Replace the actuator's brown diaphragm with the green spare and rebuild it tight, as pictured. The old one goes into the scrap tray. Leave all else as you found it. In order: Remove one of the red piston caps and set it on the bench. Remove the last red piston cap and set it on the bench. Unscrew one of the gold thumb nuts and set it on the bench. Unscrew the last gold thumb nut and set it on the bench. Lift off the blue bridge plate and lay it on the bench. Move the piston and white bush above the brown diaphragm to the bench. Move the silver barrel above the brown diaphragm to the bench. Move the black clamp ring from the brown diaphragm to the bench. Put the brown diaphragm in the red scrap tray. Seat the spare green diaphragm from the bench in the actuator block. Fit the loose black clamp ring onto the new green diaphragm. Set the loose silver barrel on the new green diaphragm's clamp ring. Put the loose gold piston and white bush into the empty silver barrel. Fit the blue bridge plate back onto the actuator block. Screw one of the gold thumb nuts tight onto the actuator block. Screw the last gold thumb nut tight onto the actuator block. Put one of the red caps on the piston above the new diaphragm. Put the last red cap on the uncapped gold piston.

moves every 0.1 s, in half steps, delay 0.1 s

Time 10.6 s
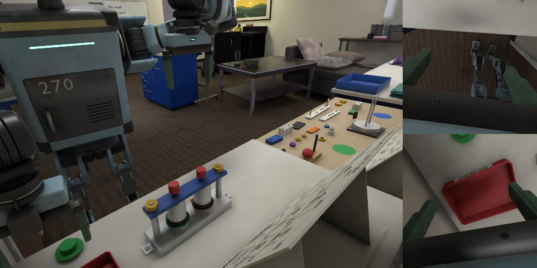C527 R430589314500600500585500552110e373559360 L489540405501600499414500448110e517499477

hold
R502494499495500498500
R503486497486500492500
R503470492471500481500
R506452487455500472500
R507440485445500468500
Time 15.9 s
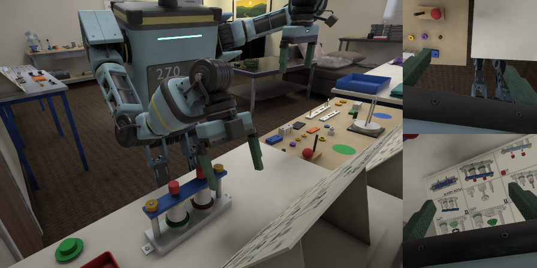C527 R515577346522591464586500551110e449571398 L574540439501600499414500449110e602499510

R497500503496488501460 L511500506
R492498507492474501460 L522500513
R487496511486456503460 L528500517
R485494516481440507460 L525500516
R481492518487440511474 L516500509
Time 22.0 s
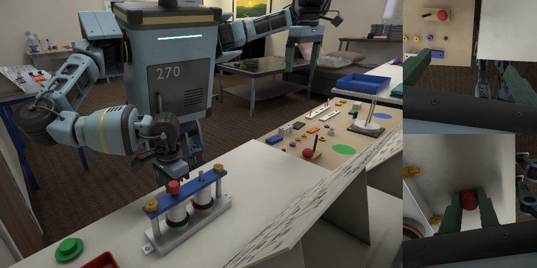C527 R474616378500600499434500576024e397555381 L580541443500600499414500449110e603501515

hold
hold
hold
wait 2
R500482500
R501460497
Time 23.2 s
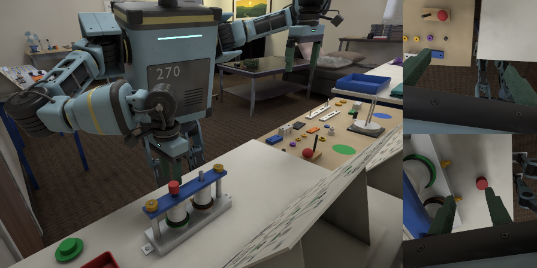C527 R476593370500600499434501576045e398547377 L580540442501600499414500449110e603501515

R512418448
R513446439
R516474430
R513494439
R511498455e518486495
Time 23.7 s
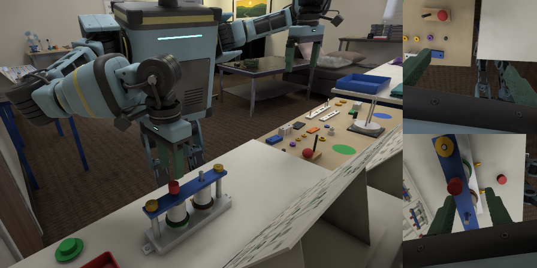C527 R480578353500600500434500576045e405538373 L580540443501600499414500449110e603501515

R506500476
hold
hold
hold
R500510500
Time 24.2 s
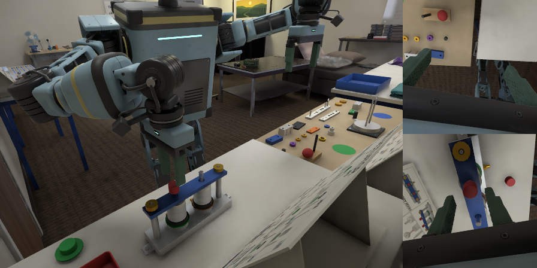C527 R481578349500600499434500576045e408536373 L580540443501600499414500449110e603501515

R498520501502500499500
R498530501
R500532500
R500528500
R500520500
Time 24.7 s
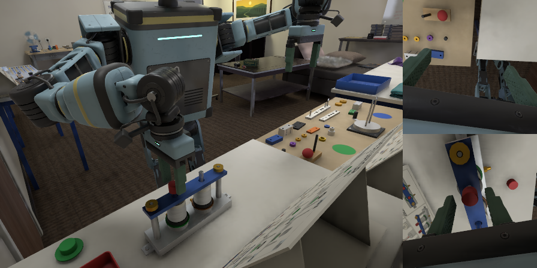C527 R480583349500600500434500576045e408539373 L580540442501600499414500449110e603501515

hold
R500502500
R500500500500500500460
R500500500500500500460
R500500500500500500460
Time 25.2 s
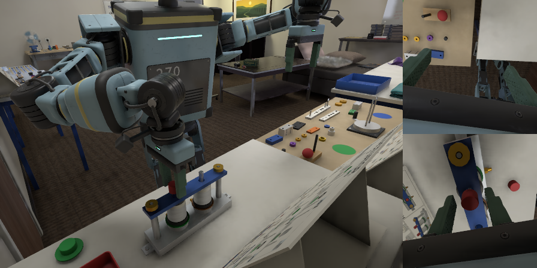C527 R480586349500600500434500575036e407540374 L580540442501600499414500449110e603501515

R500500500500500500471
hold
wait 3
R500488500
R500474500
R500462500
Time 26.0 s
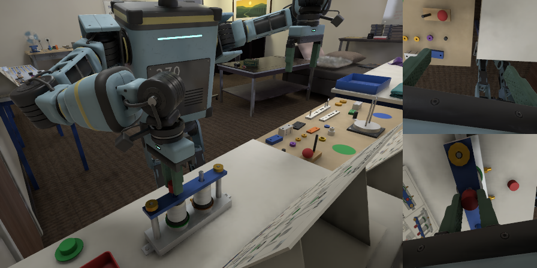C527 R480585349500600500434500575023e407540374 L580540442501600499414500449110e603501515

R498460501
R490466502
R475492503
R450516504
R427536504
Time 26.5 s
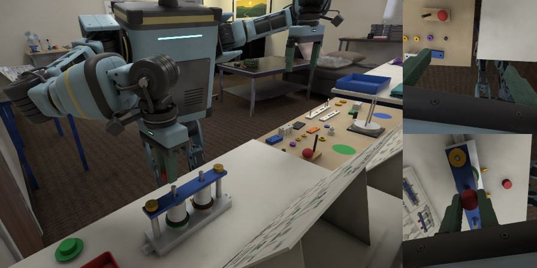C527 R477578350500600500434500575023e405537373 L580540443500600499414500449110e603501515

R414556505
R410570506
R417582506
R425586505
R434588506e444510528
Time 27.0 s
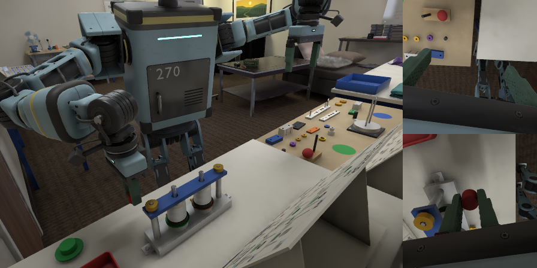C527 R454596351500600500434500575023e384542379 L580540443501600499414500449110e603501515

R444582504
R465568503
R485552501
R497536499
R500524500
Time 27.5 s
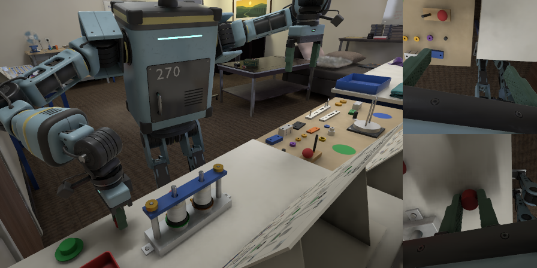C527 R444615352500600501434500575023e375545385 L580540442501600499414500449110e603501515

R500512500
hold
hold
hold
R500504500500500500522
R500502500
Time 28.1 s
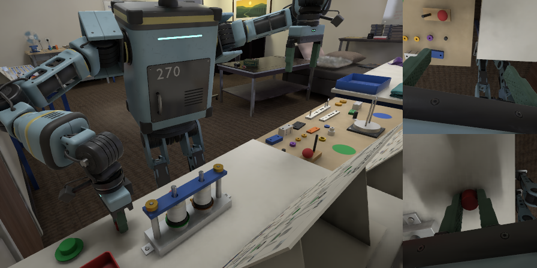C527 R444616352500600500434500575023e375546385 L580540443501600499414500449110e603501515

hold
hold
hold
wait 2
R500482500
R500464500
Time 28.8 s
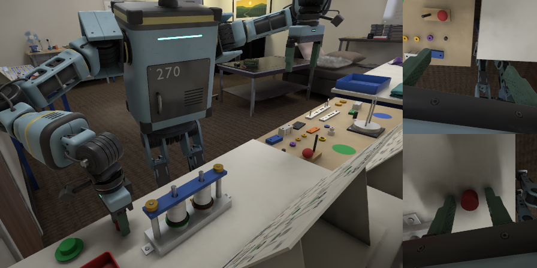C527 R444617352500600500434500575045e375546385 L580540442501600499414500449110e603501515

R502448499
R504444499500504500500
R506458498500516500500
R507476497500534500500
R509480496500558500500
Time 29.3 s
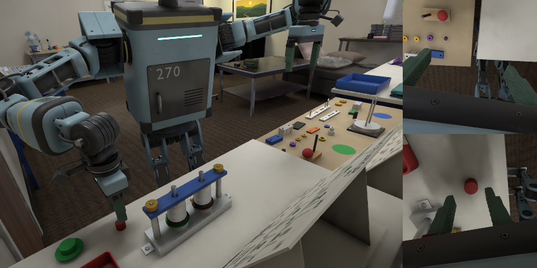C527 R444605351500600500439500579045e374542384 L580540443501600499414500449110e603501515

R512474493500578500500
R514472492501588502500e514494491
R517472494500590500500
R517472494500590500500
R516474492502590499500
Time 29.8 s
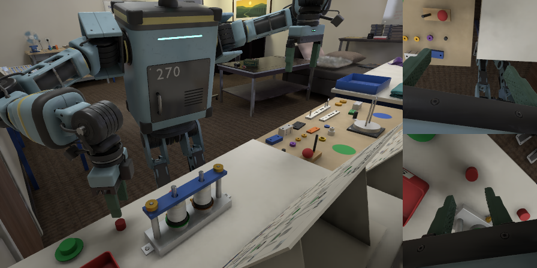C527 R448598350500600500505500600045e377542382 L580540442501600499414500449110e603501515

R516474492502590499500
R518472491500590500500
R518472491500590500500
R516472492500590500500
R516474492500590500500e520494490
